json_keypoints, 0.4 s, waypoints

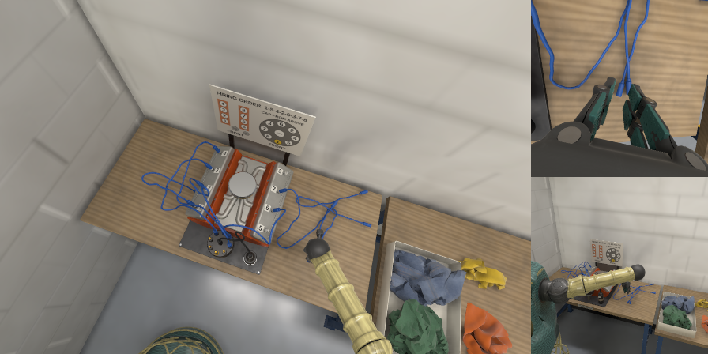R 709 -635 142, 15 -16 -98, -51 -86 6, 24. Base. Camera 527 -365 1303, 40 -3 -91, 7 -100 6
{"arm": {"points": [691.5, -616.3, 258.8, 720.4, -616.3, 140.3, 697.8, -654.4, 143.1]}, "base": [0.0, 0.0, 0.000]}

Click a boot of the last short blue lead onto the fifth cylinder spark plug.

{"arm": {"points": [718.3, -657.7, 226.6, 732.0, -639.3, 106.7, 709.9, -677.9, 106.5]}}
